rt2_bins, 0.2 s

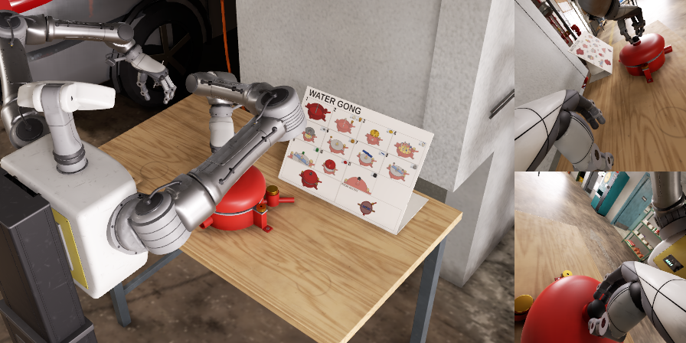R 508 -15 154, 0 0 -100, -76 -65 0, 32, tips 15 26 134, 26 74 136, 7 75 135, -11 43 72. L 608 402 177, 0 0 -100, -49 87 0, 49, tips 13 -18 134, 25 -84 135, 7 -83 135, -11 -43 71. Base. Camera -487 -1056 1273, 57 54 -62, 66 -75 -3

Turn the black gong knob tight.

0 128 128 128 128 128 128 196 128 130 128 128 126 128 128 126 128 128 128 128 128 128 128 128 128 128 134 128 128 128 128 128 128 128 128 128 128 128 128 128 128 128
